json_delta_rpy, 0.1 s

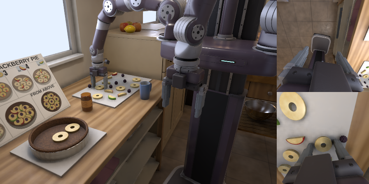R 78 -648 27, 0 0 -100, 30 -95 0, 72. L 350 2 213, 0 0 -100, 0 -100 0, 94. Base. Camera 849 201 502, -74 -53 -42, -59 81 0

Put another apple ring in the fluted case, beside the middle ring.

{"right": {"grip": 0.54}}
